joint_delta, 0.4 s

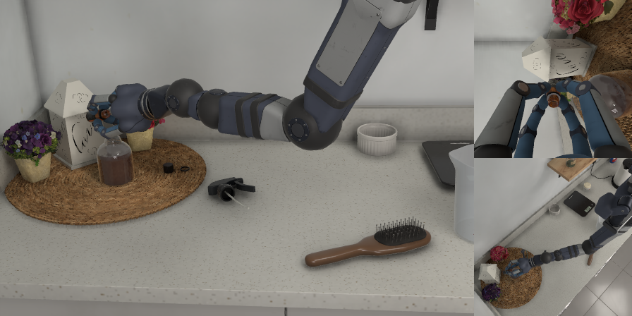R joints 31 20 76 1 -24 -135, 559 -339 149, 81 -50 -31, 18 72 -67, 19, tips 0 -16 146, 17 0 146, 0 18 147, -17 0 146. Torso joints 595. Base. Camera 129 890 609, 11 -90 -41, -99 -11 -4

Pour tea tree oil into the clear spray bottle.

R499495431501633500485t500509496i488502494m501487494r512498494 B500500500
